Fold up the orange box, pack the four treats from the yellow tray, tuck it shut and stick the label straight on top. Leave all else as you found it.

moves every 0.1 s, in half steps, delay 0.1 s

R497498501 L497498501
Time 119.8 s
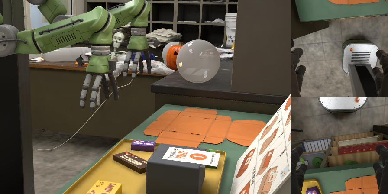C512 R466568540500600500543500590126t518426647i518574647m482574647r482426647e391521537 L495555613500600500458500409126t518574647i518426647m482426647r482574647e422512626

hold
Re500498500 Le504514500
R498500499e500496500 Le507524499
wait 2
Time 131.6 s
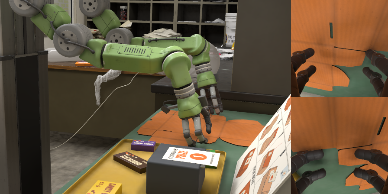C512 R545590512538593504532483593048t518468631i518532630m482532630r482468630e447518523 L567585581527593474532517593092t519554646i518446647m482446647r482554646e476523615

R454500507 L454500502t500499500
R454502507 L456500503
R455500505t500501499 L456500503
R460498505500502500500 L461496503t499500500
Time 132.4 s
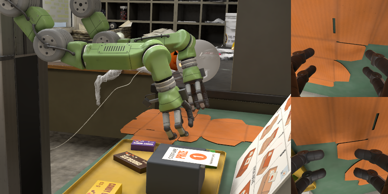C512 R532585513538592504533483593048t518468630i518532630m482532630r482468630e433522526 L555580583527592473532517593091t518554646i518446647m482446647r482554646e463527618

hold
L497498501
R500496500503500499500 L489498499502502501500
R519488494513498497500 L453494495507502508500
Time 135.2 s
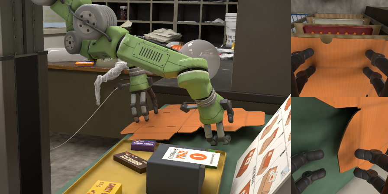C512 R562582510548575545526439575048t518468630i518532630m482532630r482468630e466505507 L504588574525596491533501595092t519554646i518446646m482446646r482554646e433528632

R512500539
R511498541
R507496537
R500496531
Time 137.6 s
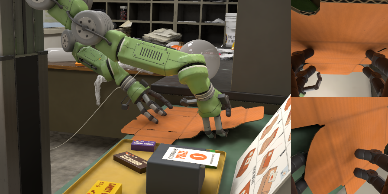C512 R563581523548575545526439575049t518467631i518532630m482532630r482468631e463509515 L519585569577557473533501595092t518555646i518446646m482446646r482555647e426527645

Lt500499501
hold
R497496501498496499500t500503499
R485478504489480490500
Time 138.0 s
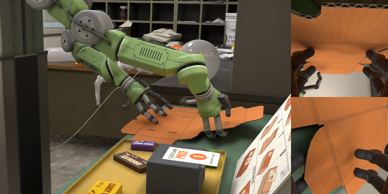C512 R563581523548575545526438575049t518467631i518532630m482532630r482469631e463508515 L519585569578557473532501595092t518555646i518447646m482446646r482555647e426527645

R471458508480460481500 Li500498501
R461454512478452476500t500503498 Lt501498501
R456456512478450476500 Lt502498501
R453462510478450476500 Li500497500
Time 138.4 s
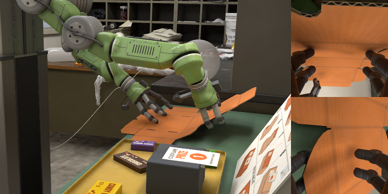C512 R557573526546575548493449586048t518468631i518532630m482532630r482469631e456512516 L519585569577557472533501594092t517554647i518447647m482446646r482555647e426527645

R451464509480450477500
R448468510481450475500t500502498
R444472510482450473500
R439478510482450473500 Lt502499500
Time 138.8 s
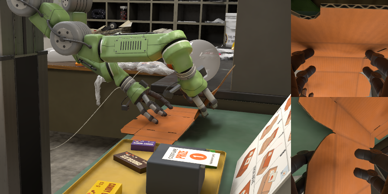C512 R545566528541574553452468582048t518468631i518532630m482532630r482469631e447517518 L519585569578557473533501594092t518554647i518446646m482446646r482555647e426527645

R437484509482452473500
R435490510482456473500
R431498513481462471500t500501500
R431506517482478469500 Lt502499500i500497501
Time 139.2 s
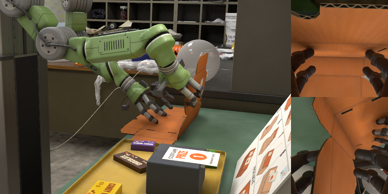C512 R531562531539574556422494562048t518468630i518532630m482532630r482469631e437521521 L519585569578557473533500594092t518554647i518446646m482446646r482555647e426527645

R431512522484494470500t501501500
R431522526486504469500t501502500
R436530526486512469500
R442538523485514471500t500502500 Lt502498499
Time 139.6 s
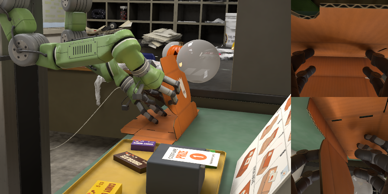C512 R517566535554570548421521558048t519468631i518532630m482532630r482469631e414527529 L519585569578557472533501594092t518554647i518446647m482446646r482555647e426527645

R447544521485514471500t500502500 Li500496500
R458542517489514477500
R470536512494512486500t500502500
R484524505497506492500
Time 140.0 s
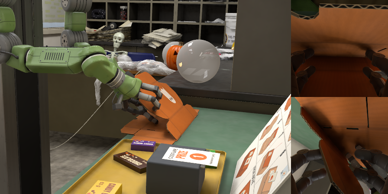C512 R507573539570562535433541562048t519468632i518532630m482532630r482469631e390527535 L519585569578557472533501594092t519554646i518446647m482446646r482555647e426527645

Rt499502500 Lt501499501
R500506500502502501500
Rt499502500
hold
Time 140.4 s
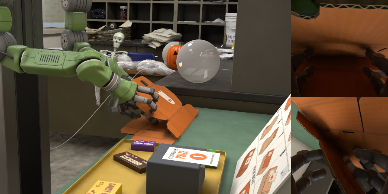C512 R505575540572561533435543563049t518467632i518532630m482532630r482469631e386526536 L519585569578557473533500594092t519554646i518446647m482446646r482555647e426527645

hold
Li500496499
hold
Rt500503500
Lt501499501i500496500
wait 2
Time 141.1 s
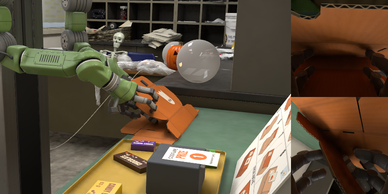C512 R505575540572561533435543563048t518468632i518532630m482532630r482469631e386526536 L519585569578557473532500595092t519554647i518446646m482446646r482555647e426527645

Rt501503500
Lt501500500i500496500
hold
hold
hold
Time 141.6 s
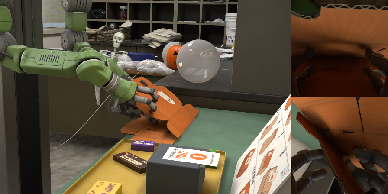C512 R505575540572561533435543563048t519468633i518532630m482532630r482469631e386526536 L519585569578557473532500595092t519554647i518446646m482446646r482555647e426527645

hold
Lt500501500
R505500498503500504500
R524480492507494512500t499502500
R548458484514486522500t499501500
R571450473518482536500 Lt501501499i500495500
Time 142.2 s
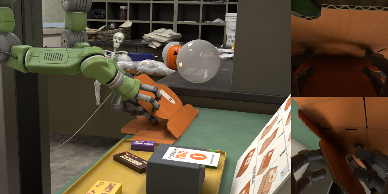C512 R508572539568563537431537562047t518469633i518532630m482532630r482469631e389527535 L519585569578557473532501595092t518554647i518446647m482446646r482555647e426527645

R589450464523482545500
R597462461524488547500t500499500
R595478464523498545500t500499499
R583490476521520539500t500499498
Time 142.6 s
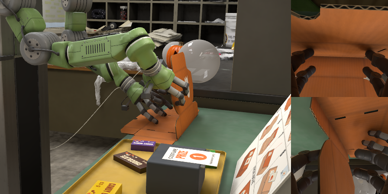C512 R526564532541572555418503558047t518469633i518532630m482532630r482469631e424525525 L519585569578557473533501595092t518554646i518446647m482446646r482555647e426527645

R568498484517540533500
R551504483514544527500 Lt502501501
R539510475510538521500
R523514467503522513500
